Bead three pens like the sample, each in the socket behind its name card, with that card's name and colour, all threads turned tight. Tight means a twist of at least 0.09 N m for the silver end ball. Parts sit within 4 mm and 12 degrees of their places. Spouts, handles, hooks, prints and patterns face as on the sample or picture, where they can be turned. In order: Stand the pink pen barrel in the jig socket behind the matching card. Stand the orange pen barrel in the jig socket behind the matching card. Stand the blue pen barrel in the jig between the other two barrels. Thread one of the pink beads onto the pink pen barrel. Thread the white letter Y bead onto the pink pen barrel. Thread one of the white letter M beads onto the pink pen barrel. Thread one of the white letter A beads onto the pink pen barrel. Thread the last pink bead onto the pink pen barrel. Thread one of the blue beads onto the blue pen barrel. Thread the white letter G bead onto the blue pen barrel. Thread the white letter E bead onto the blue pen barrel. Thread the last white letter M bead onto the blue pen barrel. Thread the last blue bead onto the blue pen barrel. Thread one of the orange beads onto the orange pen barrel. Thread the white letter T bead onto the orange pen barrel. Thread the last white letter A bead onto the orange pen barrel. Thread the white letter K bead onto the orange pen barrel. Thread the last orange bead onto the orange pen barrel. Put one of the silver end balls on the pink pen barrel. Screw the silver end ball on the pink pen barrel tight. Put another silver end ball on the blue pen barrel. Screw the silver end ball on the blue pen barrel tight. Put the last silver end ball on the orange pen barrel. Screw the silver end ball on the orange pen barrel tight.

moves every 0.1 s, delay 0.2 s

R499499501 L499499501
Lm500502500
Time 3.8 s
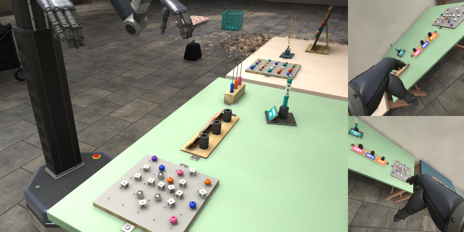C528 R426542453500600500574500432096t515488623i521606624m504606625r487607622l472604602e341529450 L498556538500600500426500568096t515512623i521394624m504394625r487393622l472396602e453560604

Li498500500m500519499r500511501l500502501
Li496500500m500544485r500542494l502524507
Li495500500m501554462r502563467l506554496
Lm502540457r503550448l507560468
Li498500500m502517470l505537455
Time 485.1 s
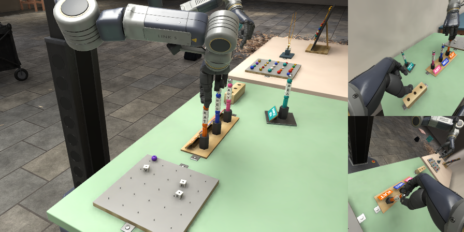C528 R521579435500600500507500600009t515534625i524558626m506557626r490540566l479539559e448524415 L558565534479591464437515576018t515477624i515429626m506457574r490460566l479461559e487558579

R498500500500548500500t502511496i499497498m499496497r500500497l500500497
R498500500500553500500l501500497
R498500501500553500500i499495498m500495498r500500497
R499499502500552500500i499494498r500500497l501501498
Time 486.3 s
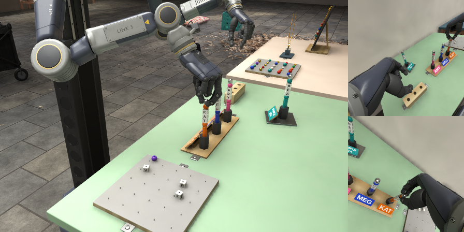C528 R520579435501600501573500431006t515535624i524557626m507557625r491541558l479540552e428550432 L558565534479591464436515576018t515477624i515429626m506457574r490460566l479461559e487558579

R499500500500553501500e549488514
R499500501500546501500
R499499501499537501500t501509497r500501499
R498499501500523501500
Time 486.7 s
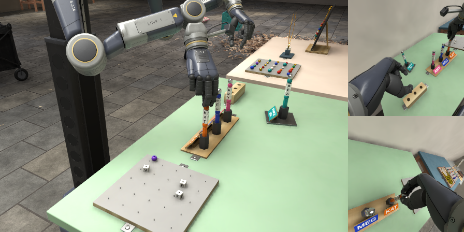C528 R521579435501600500505500400006t515535624i524556626m506556625r490542557l478541551e446547438 L558565534479591464437515576018t515477624i515429626m506457574r490460566l479461559e487558579

hold
hold
R498499499500500500500
Rt501508498i499496498m500496498r500501499
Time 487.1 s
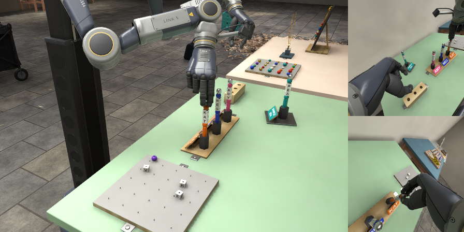C528 R521579435500600500485500401006t515535624i524556626m506556626r490542556l478541551e451545441 L558565534479591464437515576018t515477624i515429626m506457574r490460566l479461559e487558579

R499499500500499500500t500503499i500498499m500498499
R499499500500497500500t500499500i500501500m500501500r500499500
R499500500500488500500t500498500i500502500m500502500r500499500
R498500499500475500500t500497500i500503500m500503500
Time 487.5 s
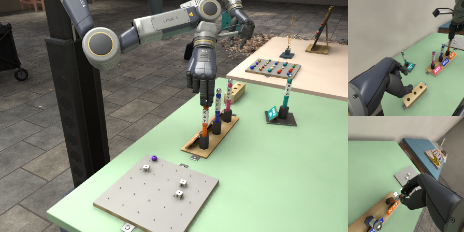C528 R521579435500600500486500401007t515534624i524557625m506557626r490543556l478541551e451545441 L558565534479591464437515576018t515477624i515429626m506457574r490460566l479461559e487558579

R498500499500462500500t500497500i500504500m500504500e468508485
R498499500500453500500t500496500i500507500m500506500r500499502l500500502
R497499500500448500500r500499506l500499503e455508485
R497500500500447500500i500503500r500499505l501498506
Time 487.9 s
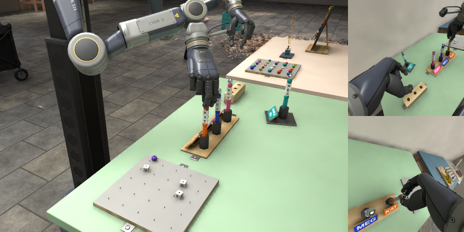C528 R521579435500600500529500404015t515531624i524561626m506561626r490542556l478541551e443548437 L558564534479591464437515576018t515477624i515429626m506457574r490460566l479461559e487558579

R498500500500447500500e461500484
R499499500501446500500r500500502l500500503
R499499499501447500500r500500502l500500502
R499500499500449500500r500500502l500500502
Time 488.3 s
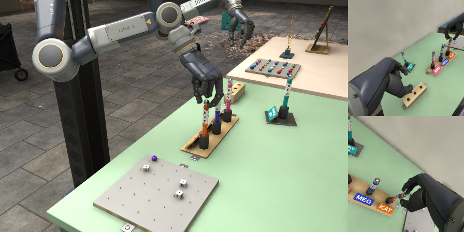C528 R520579435499600499589500454021t515529624i524565626m506564626r490541562l479539557e425550430 L558565534479591464436515576018t515477624i515429626m506457574r490460566l479461559e487558579

R499500499500449500500r500500502
R499499498501449500500r500500502
R499499499501449500500r500500502
R500499500501448500500
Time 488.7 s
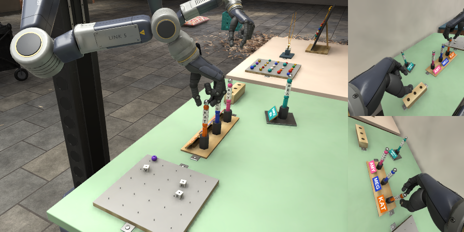C528 R520579435499600499593501538021t515529624i524565626m506564626r490540565l479540559e421539416 L558564533479591464437515576018t515477624i515429626m506457574r490460566l479461559e487558579

R500498500501446500500
R500498500501446500500e550471496
R500498501501452500500
R500498501500461499500
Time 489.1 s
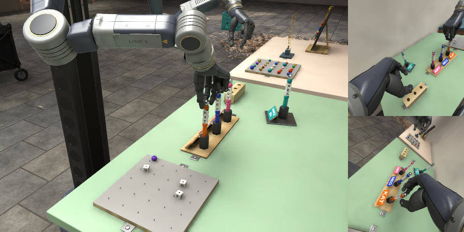C528 R520579434499600499547501588021t515529624i524565626m506564626r490540566l479540559e432531413 L558564533479591464437515576018t515477624i515429626m506457574r490460566l479461559e487558579

R500498501500474499500
R499499500500489500500
hold
hold
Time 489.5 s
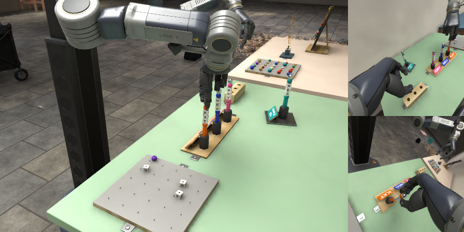C528 R521579435500600500500500600021t515529624i524565626m506564626r490540566l479540559e448523415 L558565534479591464437515576018t515477624i515429626m506457574r490460566l479461559e487558579

Rt500501500i500498500m500499500
R499499500500501500500t500505500i500494500m500494500
R499499501500502500500
R499500501500503500500t500505500i499494500m500494500
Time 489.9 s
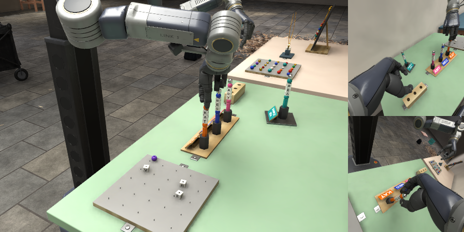C528 R520579435500600500499500600020t515529624i524564626m506564626r490540566l479540559e449522415 L558564533479591464437515576018t515477624i515429626m506457574r490460566l479461559e487558579

R498500500500505500500t500505500i499494500m500494500
R498499500500515500500t500505500i500494500m500494500
R498500500499527499500t500501499i500496499m500498499e473512492
R498500500499539499500t501506498m500497498r500500499
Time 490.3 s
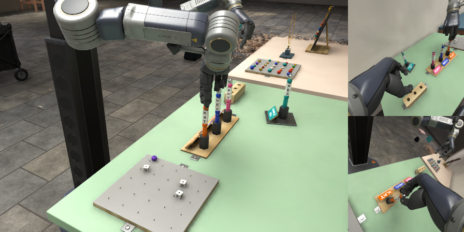C528 R521579435499600500512500599008t515534625i524556626m506557627r490540566l479540559e446524414 L558565534479591464437515576018t515477624i515429626m506457574r490460566l479461559e487558579

R498500500500548500500t502512496i499497498m500496497r500500497l500500498
R498500500501552500500e457522503
R498500501500551500500t502510497r500500497l501500497
R499500502500550500500m499495498r500500497
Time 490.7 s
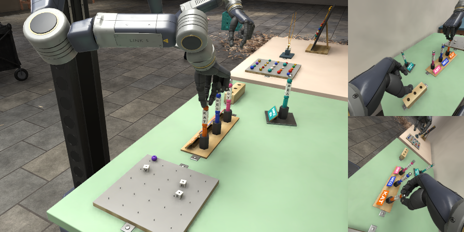C528 R520579435499600499563501577006t515535624i524556625m507557626r490541564l479540558e432531412 L558564533479591464437515576018t515477624i515429626m506457574r490460566l479461559e487558579

R500499502500549499500t501508498i499495499l501501498
R500499501500549499500r500500497l500500498
R499499500500550500500
R499499500500551500500r500500497l500500498
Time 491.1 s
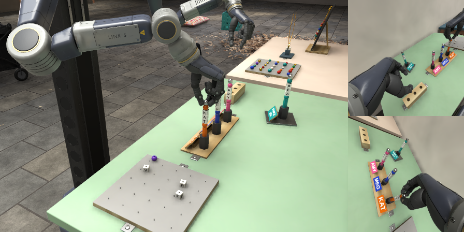C528 R520579435500600500599500514006t515535624i524556626m506557626r490540561l479540555e420539417 L558564533479591464437515576018t515477624i515429626m506457574r490460566l479461559e487558579

R499500500499553500500
R499500500499554501500t502509497r499501498l500501498e535507519
R499500499499554501500
R500500499499554500500
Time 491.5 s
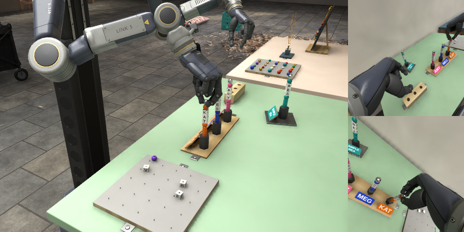C528 R520579435500600500581500442006t514535624i524555626m506557626r491540558l479540553e424549428 L558564533479591464437515576018t515477624i515429626m506457574r490460566l479461559e487558579

R499500500500554500500t502507498i499496498r500502499l500501499e548490516
R499499500500548500500t502508498
R499499500500539500500t502509497
R499499500500525500500t502508498i499497499m500496498
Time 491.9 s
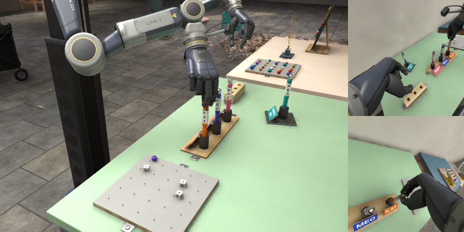C528 R521579435500600500515500401006t515535624i524555625m506557626r490542556l478541552e442548436 L558565534479591464437515576018t515477624i515429626m506457574r490460566l479461559e487558579

Rt503507498i499498499r500500501l501500501
R498499499500502500500
Rl500499501
Rt504508498r500500501
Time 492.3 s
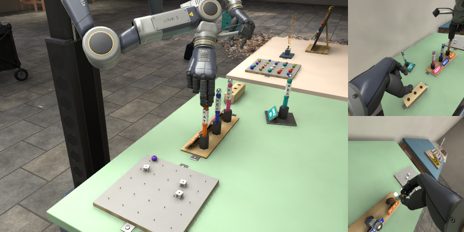C528 R521579435500600500485500401007t514534624i524555625m506557626r490543557l478542552e451545440 L559565534479591464437515576018t515477624i515429626m506457574r490460566l479461559e487558579

Rt504509498i499497499
Rt503507498i499498499m500496498r500500499
R499499500500499500500t501502500i500499500m500499500r500500499
R499499500500495500500t500499500i500501500m500501500
R498499500500484500500t500497500i500502500m500502500
R498500500500472500500t500496500i500504500m500503500e477507487
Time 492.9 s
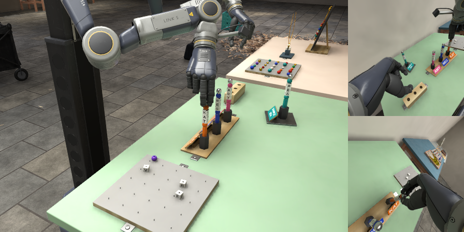C528 R521579435500600500486500401008t514534624i524556625m506558626r490542557l478541552e451545440 L558565534479591464436515576018t515477624i515429626m506457574r490460566l479461559e487558579

R498500499500459500500t500496500i500506500m500505500r500500501
R498500499500451500500t501497500i500507500m500505500r500500503l501499503e457509482
R497499500500447500500t501499500m500503499r500499504l501499504
R498499501500446500500t501500500l500499503e457503485
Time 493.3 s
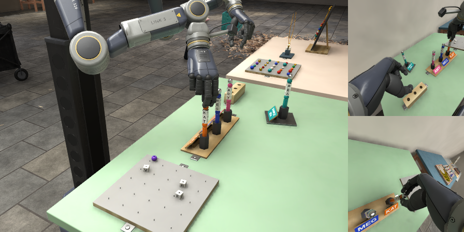C528 R521579435500600500525500403016t513530625i524560625m506561626r490542557l478541552e442547435 L558565534479591464437515576018t515477624i515429626m506457574r490460566l479461559e487558579

R499499500501447500500t501500500r500500502
R499500499501447500500r500500502l500500502e471488477
R499500499500448500500
R498500499500449500500r500500502
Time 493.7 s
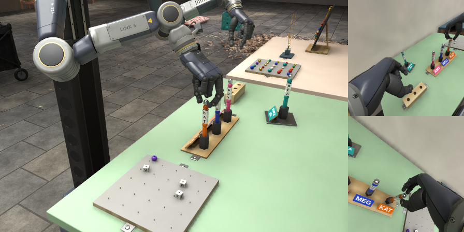C528 R520579435499600500591501459021t515529625i524565625m506564625r490542562l478539556e422547425 L558564533479591464437515576018t515477624i515429626m506457574r490460566l479461559e487558579

R498500499501450500500r500500502l501500502
R499499499501451500500
R500498499501451500500r500499501
R500498500501450500500r500499501
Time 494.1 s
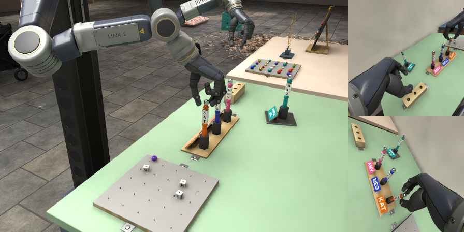C528 R520579435499600499597501525021t515529625i524565625m506564625r490542564l478539558e420539417 L558565533479591464437515576018t515477624i515429626m506457574r490460566l479461559e487558579

R501498500501448500500
R501498500501447500500r500499501
R500498501501453499500e547475503
R499499501500462499500
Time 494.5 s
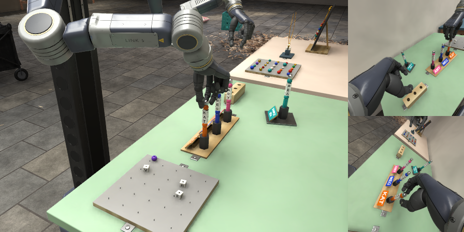C528 R520579434499600499554501584021t515529625i524565625m506564625r490541565l479539559e433530412 L558564533479591464437515576018t515477624i515429626m506457574r490460566l479461559e487558579

R499499500500476500500
R499499501500490500500
hold
hold
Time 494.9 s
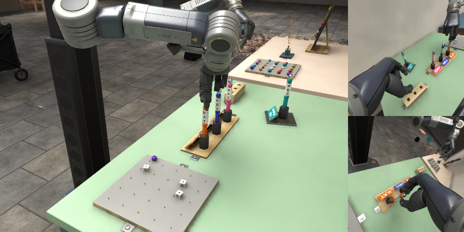C528 R521579435500600500500500600021t515529625i524565625m506564625r490540566l479539559e449521414 L558565534479591464437515576018t515477624i515429626m506457574r490460566l479461559e487558579

R498500499500502500500t500502500i500499500m500499500
Rt500506500i500496500m500495500
R499500500500503500500
R499499501500505500500t500505500i500495500m500495500
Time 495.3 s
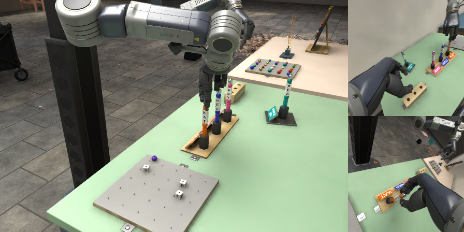C528 R520579435500600500500500600020t515529625i524564625m506564625r490540566l479539559e449521414 L558564533479591464437515576018t515477624i515429626m506457574r490460566l479461559e487558579

R499499501500515500500t500505500i500495500m500495500
R498500500499527500500t500503500i499495500m500497500
R497500500499540500500t500502499i499499500m500499499e460518493
R498500500500548499500t501506498i499499499m500497498r500500499
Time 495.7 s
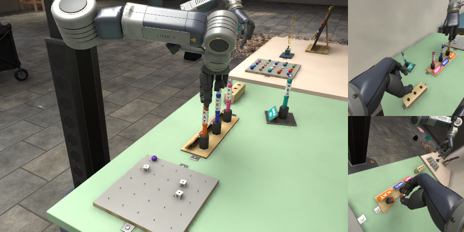C528 R521579435500600500512500599009t515535625i524559625m506559626r490540566l479539559e446523413 L558565534479591464437515576018t515477624i515429626m506457574r490460566l479461559e487558579

R498500500500551499500t502510497i499497499m500495498r500500497l500500497
R499500500500551500500t502506498i500499499m500495498e464517505
R499500501500549500500r500500497
R499500501500547500500i500498499r500500497l500500498
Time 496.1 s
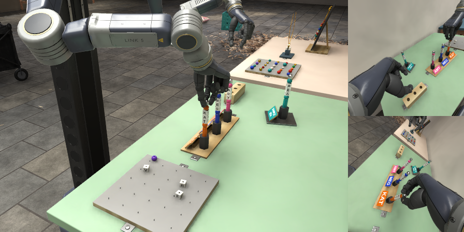C528 R520579435500600499570501571007t514537624i524557625m507559626r490540565l479539559e427532412 L558564533479591464437515576018t515477624i515429626m506457574r490460566l479461559e487558579

R500499501500548499500t502506499m499495498r500500497l500501498
R500499500500550499500m499494498r500500497l501501498
R500499500500551500500t503508498l501501498
R500499499499553500500t504509497r500501498l500501498e524517524
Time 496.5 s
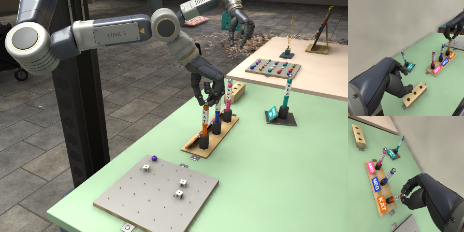C528 R520579435499600500600501507007t514536624i524557625m507559625r490540561l479540555e419540417 L558565533479591464437515576018t515477624i515429626m506457574r490460566l479461559e487558579

R500499498499554500500t505508498i499499500l500500498
R500499498499554500500i499498500r499501498l500501498
R500499499499554500500t506508498e546496516
R500499499499554500500i499498499r499501499l500501499
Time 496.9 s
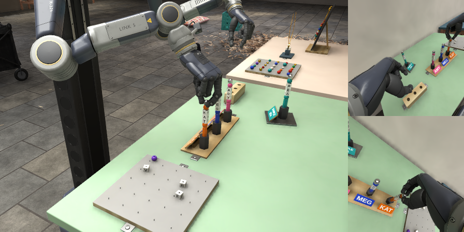C528 R520579435500600501576501435005t512537624i524557625m506558626r491541558l479541553e427548428 L558565534479591464436515576018t515477624i515429626m506457574r490460566l479461559e487558579

R499499499499548500500r500501499
R499499499500540500500
R499499499500527500500
R499499499500512501500t507509498r500501499
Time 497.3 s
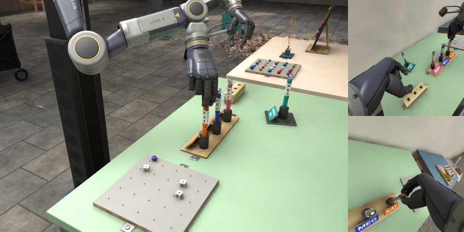C528 R521579435500600500510500400006t513536624i524557625m506557625r490542557l478542551e446546436 L558565534479591464437515576018t515477624i515429626m506457574r490460566l479461559e487558579

hold
R498499499500501500500
hold
hold
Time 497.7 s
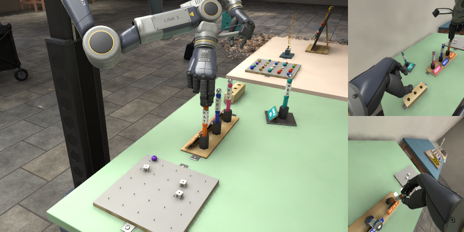C528 R521579435500600500485500401006t511536624i524556624m506558626r490543556l478542551e452544440 L558565534479591464437515576018t515477624i515429626m506457574r490460566l479461559e487558579

R498500499500499500500t504505499i499500500m500497499
R498500499500496500500t500499500i500499500m500499500e498499495
R498499499500486500500t500498500i500502500m500501500e490501491
R498499499500475500500t501497500i500503500m500503500
